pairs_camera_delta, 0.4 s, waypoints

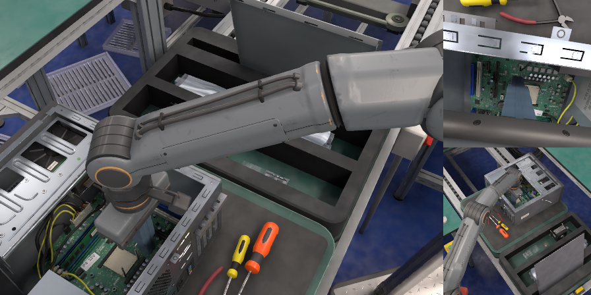R -135 177 815, 1 62 78, -50 68 -54, 0. Camera 870, 0 -62 -78

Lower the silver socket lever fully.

position x=-12 y=-5 z=+6 rotation rx=-0.3 ry=+0.0 rz=+0.0 grip=+4
